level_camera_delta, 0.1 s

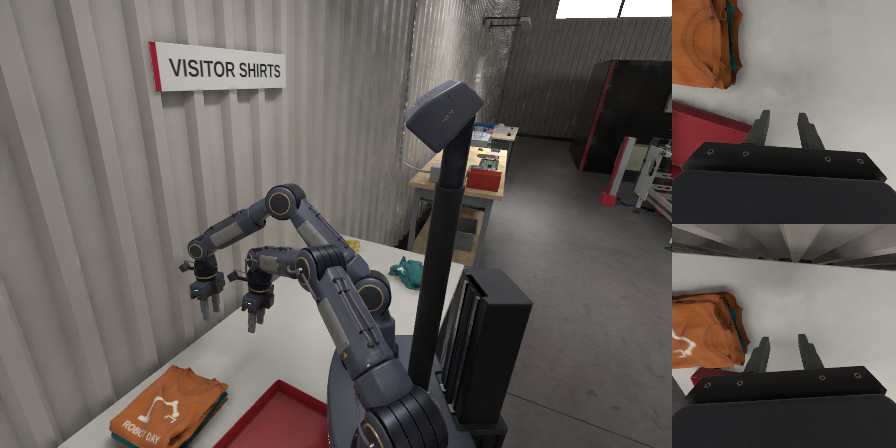R -369 726 953, 6 99 -11, 31 9 95, 40. L -217 725 902, -11 99 -5, 31 9 95, 40. Base. Camera 889, 2 39 92, 100 -4 0

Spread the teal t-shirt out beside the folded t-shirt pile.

R501500501500500500500 L502500501500500500500 B488479484
